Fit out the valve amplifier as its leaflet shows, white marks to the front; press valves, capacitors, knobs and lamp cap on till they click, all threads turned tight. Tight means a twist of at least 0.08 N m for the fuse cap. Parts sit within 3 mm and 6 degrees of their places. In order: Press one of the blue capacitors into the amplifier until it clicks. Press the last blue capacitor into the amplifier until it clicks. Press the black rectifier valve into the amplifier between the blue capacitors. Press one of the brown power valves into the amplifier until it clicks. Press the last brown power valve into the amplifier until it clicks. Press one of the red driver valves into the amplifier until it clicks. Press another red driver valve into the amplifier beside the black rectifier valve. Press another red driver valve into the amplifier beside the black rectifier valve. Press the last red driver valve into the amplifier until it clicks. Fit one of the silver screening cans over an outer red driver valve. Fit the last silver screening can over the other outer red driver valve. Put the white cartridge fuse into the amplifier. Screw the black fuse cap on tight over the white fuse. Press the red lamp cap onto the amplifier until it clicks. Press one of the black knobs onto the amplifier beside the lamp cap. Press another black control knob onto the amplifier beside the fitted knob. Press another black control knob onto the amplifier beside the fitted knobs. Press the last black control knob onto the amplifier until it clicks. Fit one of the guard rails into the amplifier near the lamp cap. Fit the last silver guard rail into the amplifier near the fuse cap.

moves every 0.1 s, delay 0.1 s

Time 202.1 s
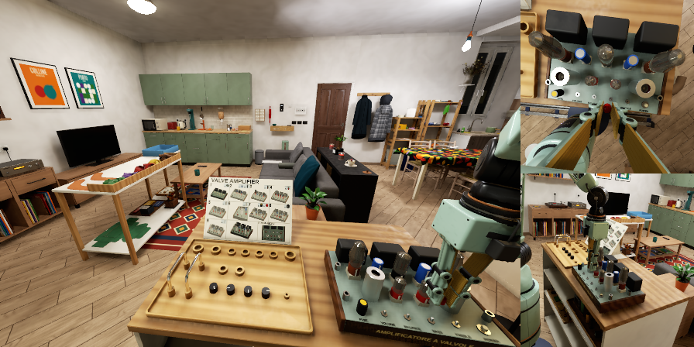C520 R614609329497600502598504483020e553449262 E483520

R554506493498501496500
R548520493
R538532495
R524537497
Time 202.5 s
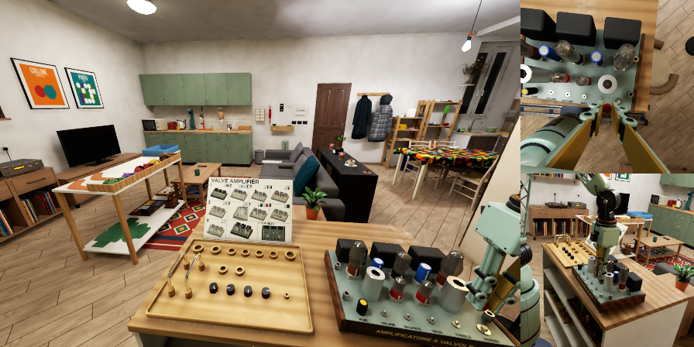C520 R638614325497600501598503482020e571452272 E483520

R511532499
R504523500
R501513500
R500505499
